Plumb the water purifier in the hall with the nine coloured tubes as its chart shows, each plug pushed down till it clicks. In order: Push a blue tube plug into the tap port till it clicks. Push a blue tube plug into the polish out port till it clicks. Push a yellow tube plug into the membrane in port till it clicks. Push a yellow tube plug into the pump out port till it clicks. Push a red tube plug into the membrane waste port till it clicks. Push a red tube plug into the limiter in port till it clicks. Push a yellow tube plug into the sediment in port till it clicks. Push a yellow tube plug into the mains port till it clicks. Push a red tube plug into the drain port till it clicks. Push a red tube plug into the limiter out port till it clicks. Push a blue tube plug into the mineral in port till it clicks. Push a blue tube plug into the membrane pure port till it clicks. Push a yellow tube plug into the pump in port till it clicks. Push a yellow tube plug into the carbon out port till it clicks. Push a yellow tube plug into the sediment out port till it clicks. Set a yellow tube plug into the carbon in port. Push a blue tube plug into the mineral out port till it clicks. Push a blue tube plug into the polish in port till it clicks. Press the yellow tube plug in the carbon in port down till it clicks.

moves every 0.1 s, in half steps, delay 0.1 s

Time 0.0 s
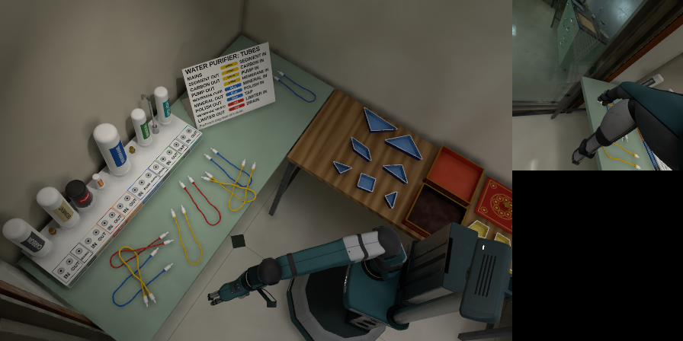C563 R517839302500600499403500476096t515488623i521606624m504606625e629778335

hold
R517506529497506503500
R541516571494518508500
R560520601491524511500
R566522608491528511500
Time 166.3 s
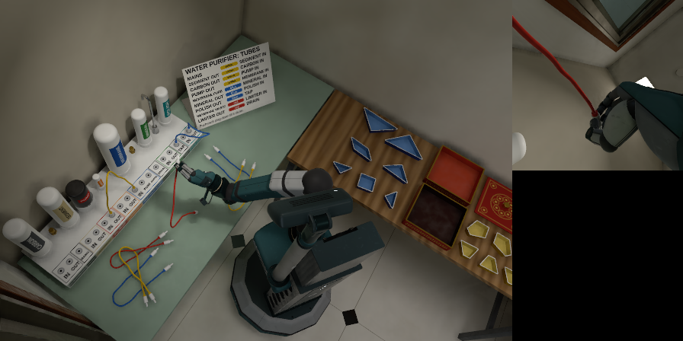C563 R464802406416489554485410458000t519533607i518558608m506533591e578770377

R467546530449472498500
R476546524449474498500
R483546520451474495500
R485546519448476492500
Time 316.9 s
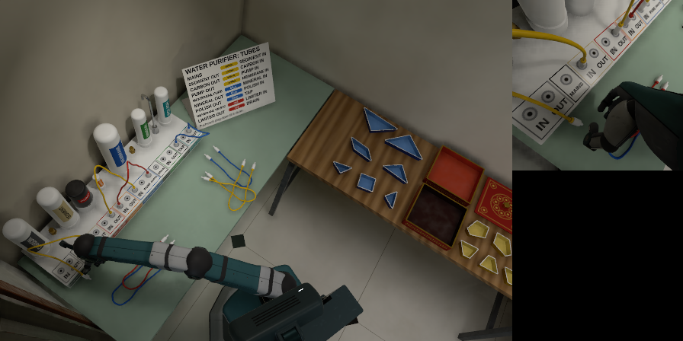C563 R392876331466579450542561567015t517526607i517568608m506543574e489812324

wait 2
R495506497500502500500t500498500i500501500
R490512495
R487514491500504500500
R487514491
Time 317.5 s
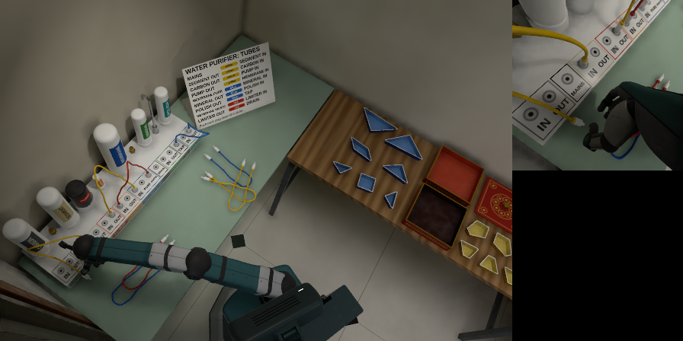C563 R391877330466579450543561567017t517525607i517569608m506543574e488814323

R487514491500504500500
R490514493
R490514493500502500500
R490514493
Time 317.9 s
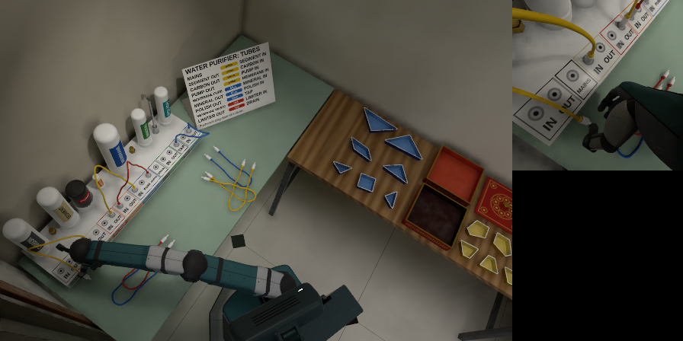C563 R388881328465579451545561566017t517524607i517569608m506543574e485819323

R490516493500502500500
R490514493
R492514494
R492514494
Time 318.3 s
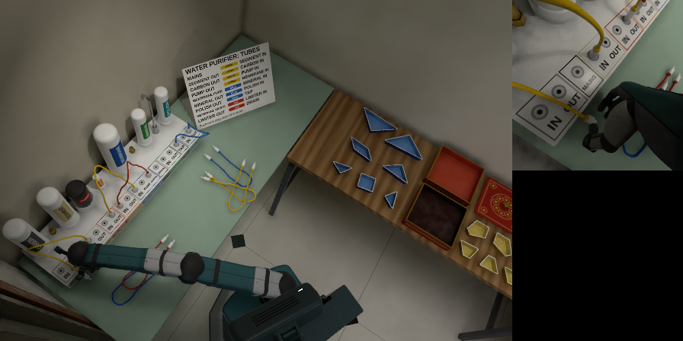C563 R385884327464579451545561565017t517524607i517569608m506543574e483825322

R492514494
R492516494
R494516493501498502500
R494514493
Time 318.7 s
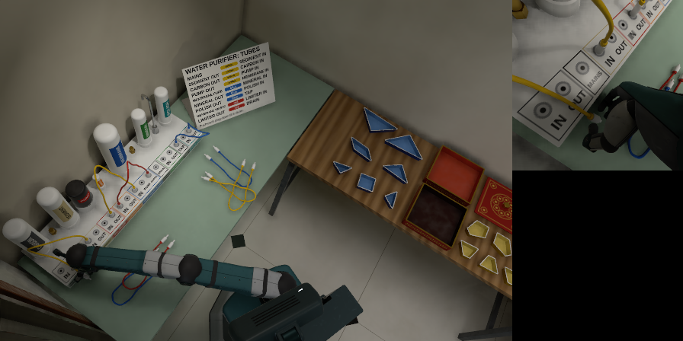C563 R384887326464579451545561565017t517524607i517569608m506543574e482828321

R497508497
hold
hold
hold
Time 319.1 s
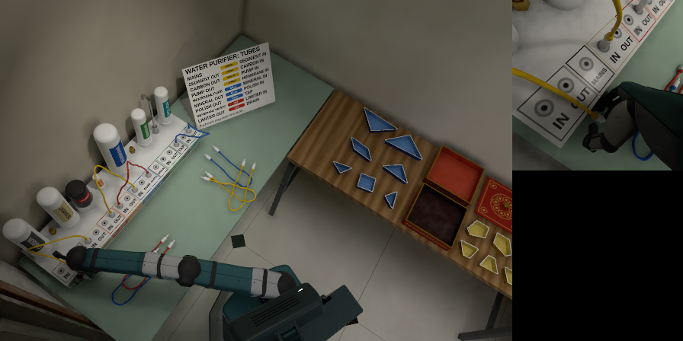C563 R383889325464579451544561566017t517524607i517569608m506543574e481829321

Rt500505500i500495500
hold
Ri500495500
Ri500495500
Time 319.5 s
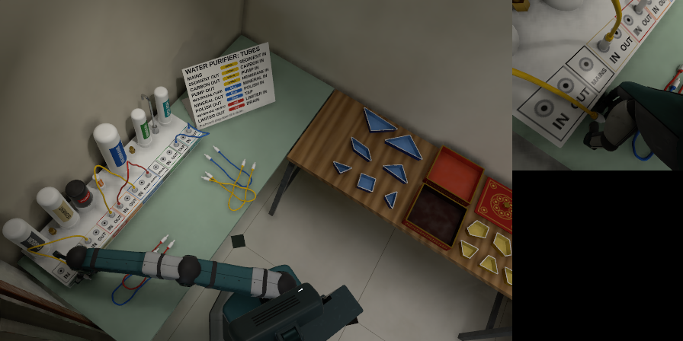C563 R383889325464579451544561566012t517528607i517565608m506543574e481829321

Rt500502500i500495500
Rt500497500i501495500
Ri501495500
Ri501495500
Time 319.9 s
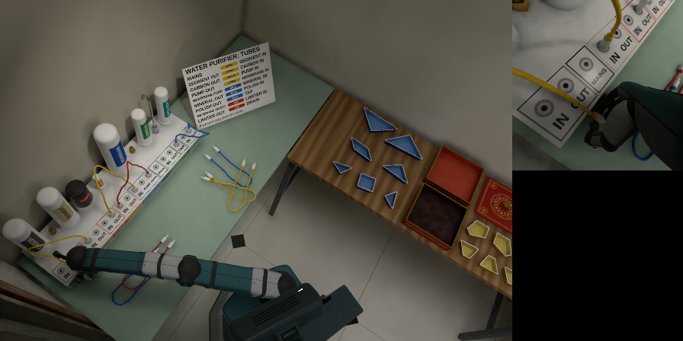C563 R383889325464579451544561566009t517527607i518559608m506543574e481829321

Ri500495500
Ri500495500
Ri501494500
Rt500507498i501495497m500500499
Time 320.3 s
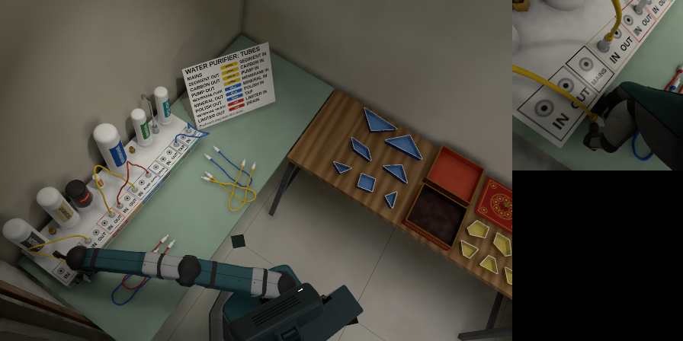C563 R383889325464579451544561566008t517526607i519555609m506543574e481829321

Rt501514495i502490492m500500497
Rt502518492i503486488
Rm500500497
Rt502515492i502481487m500500497
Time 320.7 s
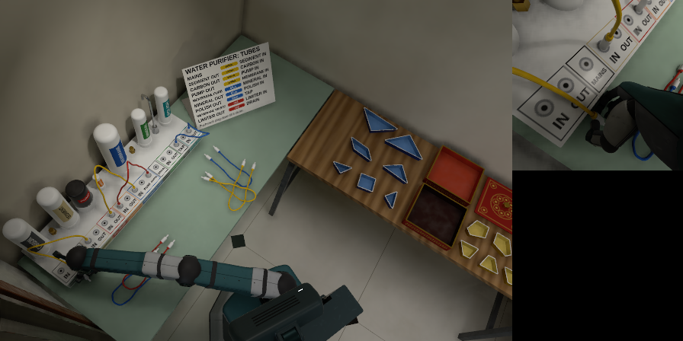C563 R383889325464579451544561566002t517532606i520555609m506543572e481829321

Rt502514493i503481488m500500497
Rm500500497
hold
Ri504481486m500500497
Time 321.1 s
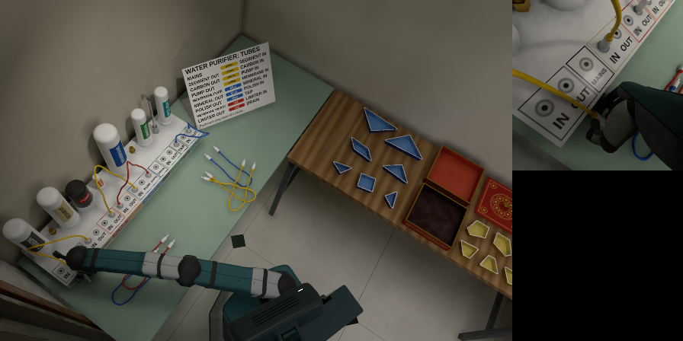C563 R383889325464579451544561566002t517533606i519556610m506543568e481829321

Rm499497504
Rm499497504
hold
Rm500498504
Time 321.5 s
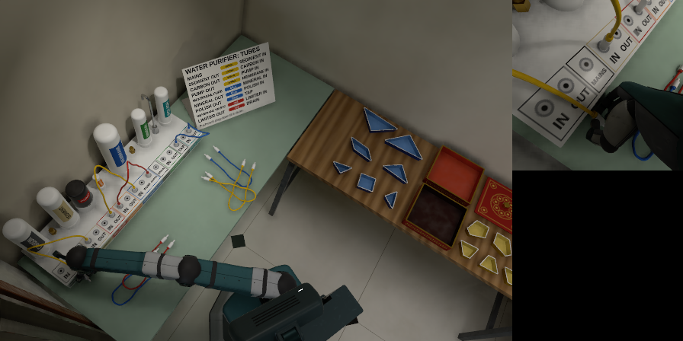C563 R383889325464579451544561566000t517533606i519556610m505540571e481829321

Rm500498504
R500500500m500498504
hold
hold
hold
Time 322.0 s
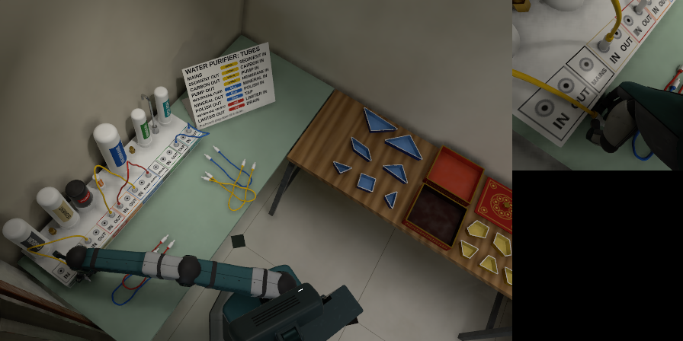C563 R383889325464579451544561566000t517533606i519556610m506538575e481829321

hold
Rm500498504
hold
Rm500498504
Rm500498504
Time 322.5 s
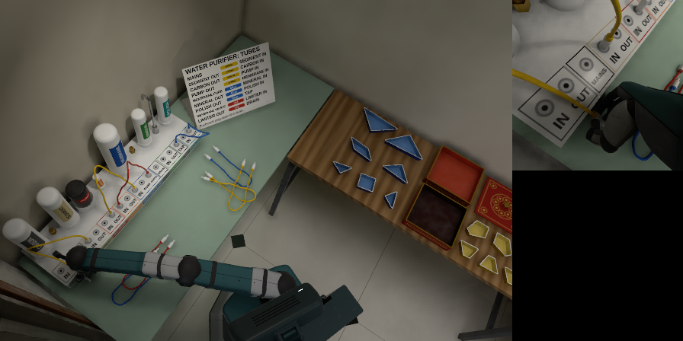C563 R383889325464579451544561566000t517533606i519556610m506536579e481829321

Rm500498504
Rm500499505
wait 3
R500494500
R500488500
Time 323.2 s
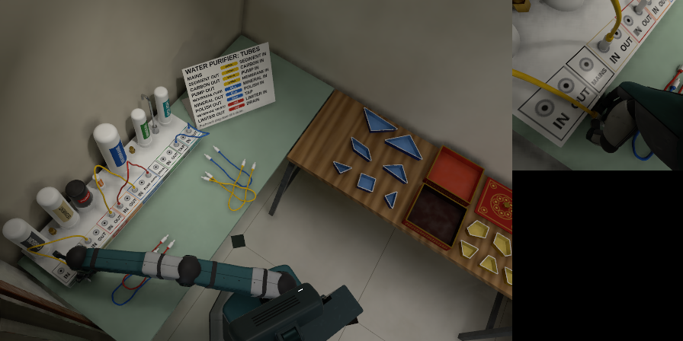C563 R383889325464579451544561566000t517533606i519556610m506534584e481829321

R502476501m500499504
R502466501501498502500m500499505
R502466501502494506500m500500505
R506476500501490510500m500501505
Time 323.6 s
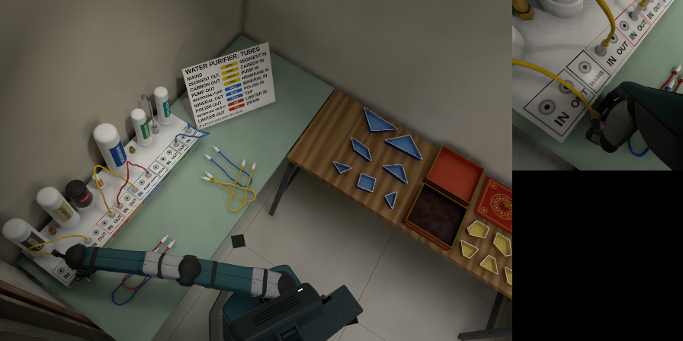C563 R383883325464579450543561566000t518533606i519556610m506532587e482826321

R511482501502488514500m500502505
R513484502503484518500m500504504
R514486504504482522500
R514488504507480523500
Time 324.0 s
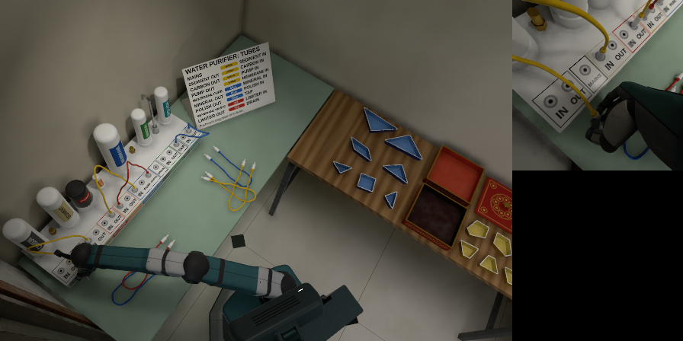C563 R385880325461576448531564571000t519533606i519556610m506532588e488813321

R514488504507480523500
R512488507509480523500
R511486509509480523500
R507482510510482522500
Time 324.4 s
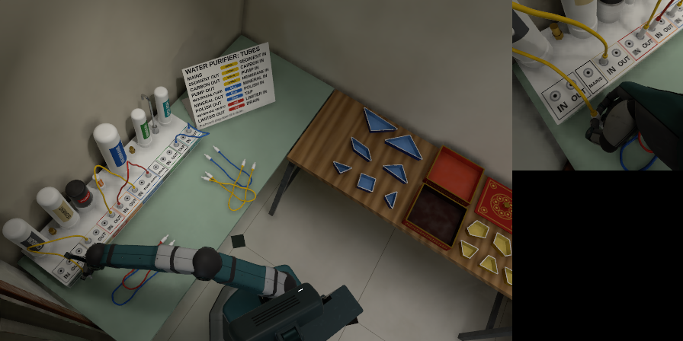C563 R388877326456572446506563578000t519533606i519556610m506534589e498798321

R503478512510484522500
R502476514512484519500
R501472516512484519500
R497470518512486521500
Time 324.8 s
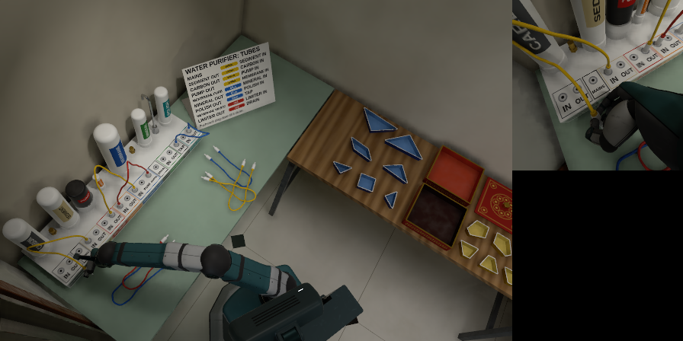C563 R388872328452569446487556582000t519533606i519556610m506534589e504792321

R495474518514486521500
R493480521514486521500
R492486521516486520500
R492492521519486522500
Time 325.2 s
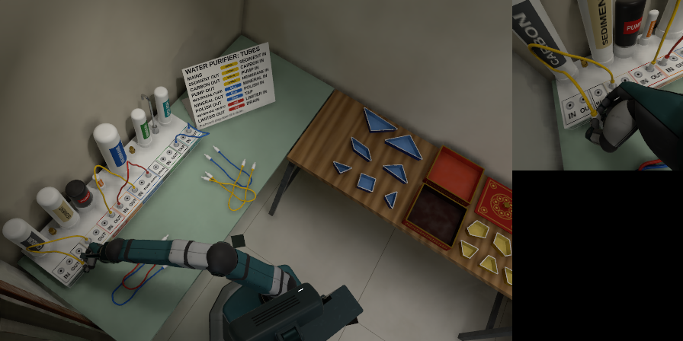C563 R387868332448567447472545585000t519533606i519556610m506534589e507790322

R492498521519486524500
R490502522521488523500
R488504522521488521500
R486506523521488521500
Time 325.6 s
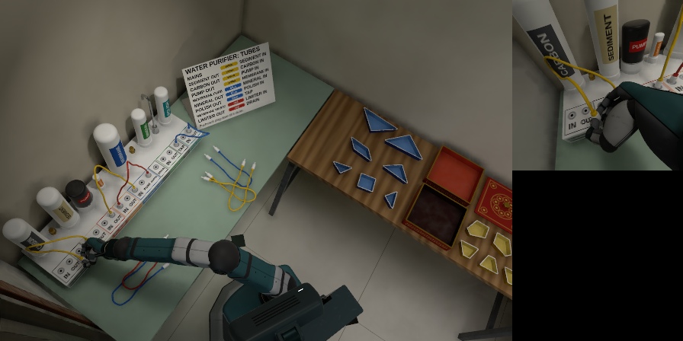C563 R385867336442565451457527586000t519533606i519556610m506534589e508789323

R482508524520492519500
R478508525516494514500
R468514526509498508500
R462518528504502505500
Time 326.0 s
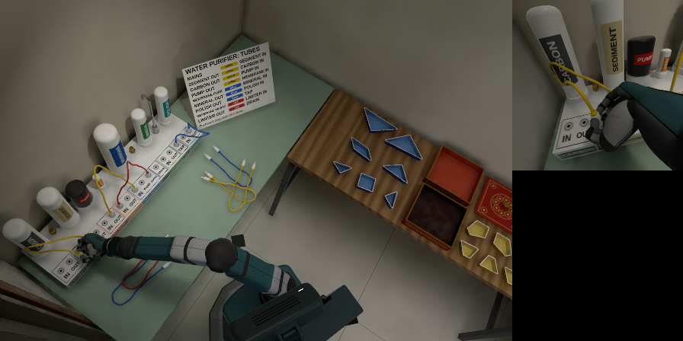C563 R380868342437564457449507586000t519533606i519556610m506534589e504793326

R465526524
R474530520
R484520511500502500500
hold
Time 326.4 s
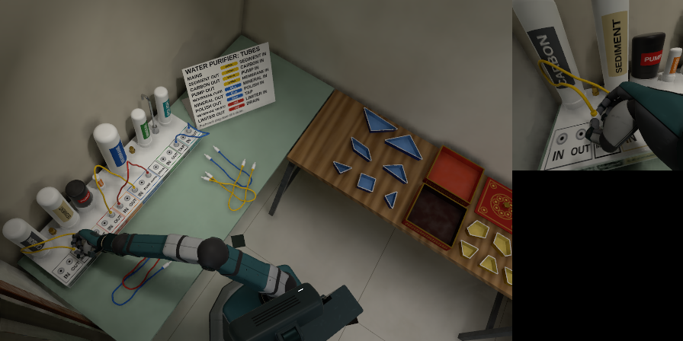C563 R374873346435564458450506586000t519533606i519556610m506534589e500798328

hold
R498506494
hold
hold
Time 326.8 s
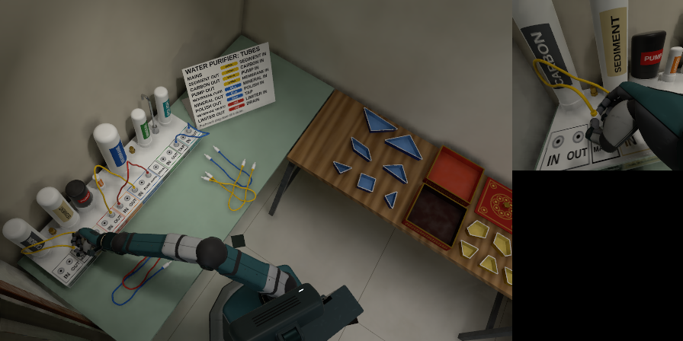C563 R373874348435564459450505586000t519533606i519556610m506534589e499799328

R498504492
hold
hold
R493516490
R490526488
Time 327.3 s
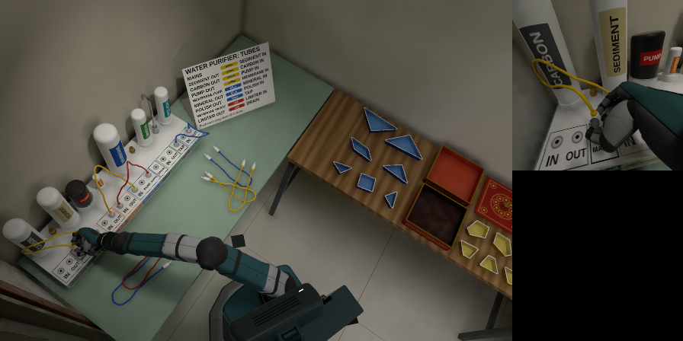C563 R373874348435564459450505587000t519533606i519556610m506534589e499799328

R490524488
hold
hold
hold
hold
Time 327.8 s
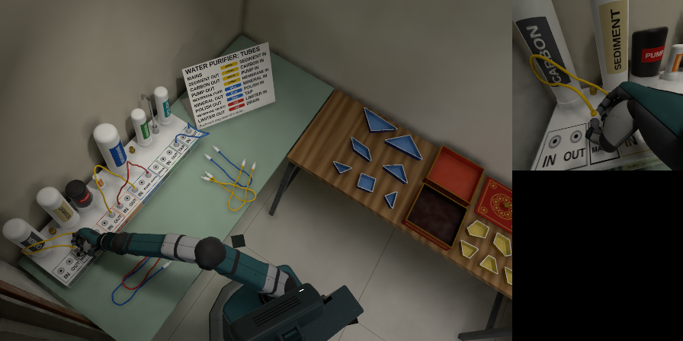C563 R373876349435564459450505586000t519533606i519556610m506534589e498801329

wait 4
R492516479
R489520476496498499500
R490522478
R491522482
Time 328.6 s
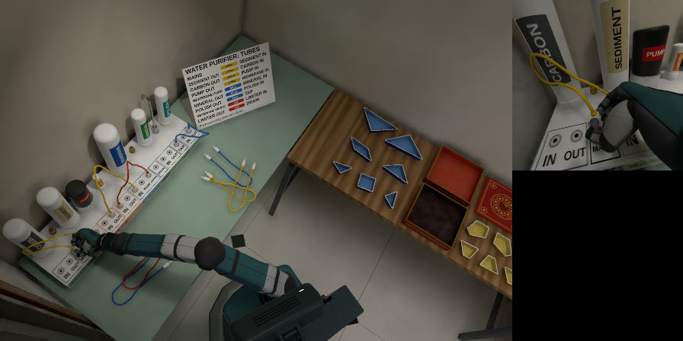C563 R372877348435564459450505586000t519533606i519556610m506534589e497801329

R494520481
R496520480
R496520480
R495520483496500499500
